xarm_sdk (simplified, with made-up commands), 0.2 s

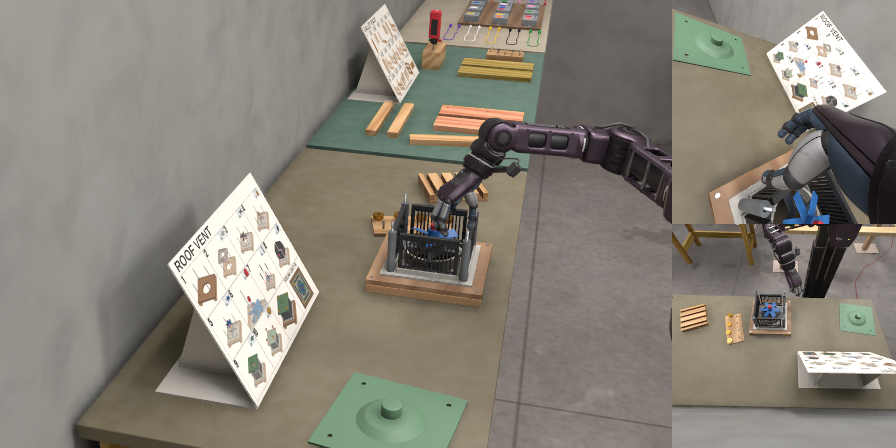R 509 -309 186, -7 0 -100, 82 57 -6, 46, tips 13 10 104, 20 68 105, 5 68 105, -8 34 56, -17 33 50. Base. Camera 373 1322 951, 21 -88 -43, -97 -24 2
arm.set_servo_cartesian([509.2, -309.3, 185.9, -176.5, -2.5, 124.9])
arm.set_gripper_position(483)
arm.move_thumb(13.1, 9.7, 104.4)
arm.move_index(20.0, 68.2, 105.4)
arm.move_middle(4.7, 68.0, 105.1)
arm.move_ring(-8.4, 33.7, 56.0)
arm.move_little(-17.4, 32.9, 49.9)
base.move(0.0, 0.0, 0.0)

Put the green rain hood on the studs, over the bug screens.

arm.set_servo_cartesian([516.6, -250.5, 173.3, -177.2, -2.7, 131.4])
arm.move_thumb(12.9, 9.2, 104.5)
arm.move_index(19.8, 68.1, 105.4)
arm.move_middle(4.2, 68.1, 104.9)
arm.move_ring(-8.3, 33.8, 55.7)
arm.move_little(-17.1, 32.9, 49.9)
